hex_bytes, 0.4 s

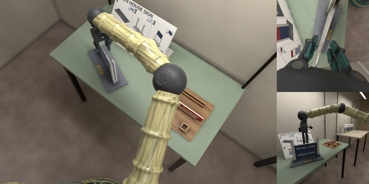R -170 1030 731, -1 100 0, -89 -1 -46, 40. Camera 1237, 2 91 41, 100 -2 0

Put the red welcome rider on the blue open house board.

9A570F47D81580C7BBA49
